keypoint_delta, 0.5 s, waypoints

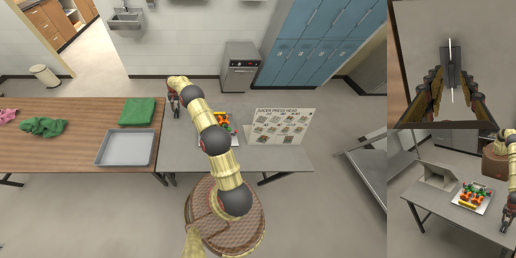R -153 860 777, 0 100 -1, 100 0 0, 32. Base. Camera 1738, 0 84 55, 100 0 0

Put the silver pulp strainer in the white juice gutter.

R500513500531499500468499500 B500501500
